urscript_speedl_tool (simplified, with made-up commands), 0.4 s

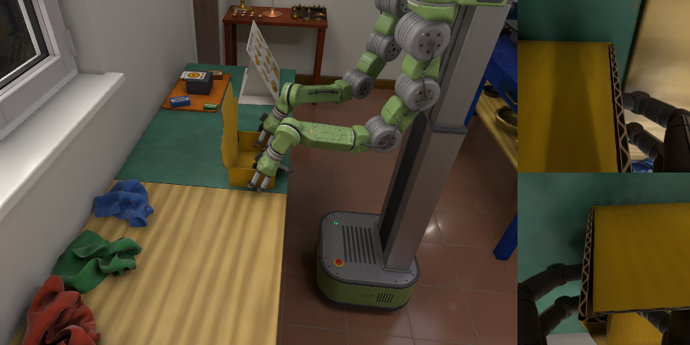R 16 851 1249, -47 88 1, -8 -4 -100, 28, tips 19 -21 130, 18 23 131, -18 20 130, -18 -21 130. L -4 868 1024, -45 89 3, -8 -1 -100, 5, tips 19 11 129, 18 -10 128, -18 -10 128, -18 11 129. Base. Camera 877, 1 62 78, 100 -2 0

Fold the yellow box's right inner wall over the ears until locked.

right: speedl(in_tool([0.000, -0.005, -0.003, -0.15, 0.01, 0.08]), a=5)
right: rq_move(254)
right: set_thumb([0.000, 0.036, -0.018])
right: set_index([0.000, -0.051, -0.035])
right: set_middle([0.000, -0.048, -0.033])
right: set_ring([0.000, 0.049, -0.032])
left: speedl(in_tool([0.000, 0.001, 0.000, 0.00, 0.00, 0.00]), a=5)
left: rq_move(255)
left: set_thumb([0.000, 0.000, 0.000])
left: set_index([0.000, 0.000, 0.000])
left: set_middle([0.000, 0.000, 0.000])
left: set_ring([0.000, 0.000, 0.000])
set_base([0.000, 0.000, 0.000])
